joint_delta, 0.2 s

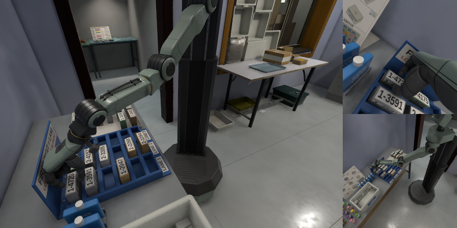R joints 29 48 39 -20 -54 35, 744 -418 93, 0 -1 -100, 55 -84 1, 22, tips 19 27 149, 20 84 150, 9 53 76, -13 51 68. Torso joints 730. Base. Camera 1047 -25 587, -84 -12 -54, -13 99 -1

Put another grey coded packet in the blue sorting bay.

R510472594520440463499t500500500i500500500m500500502r500500502 B500500500
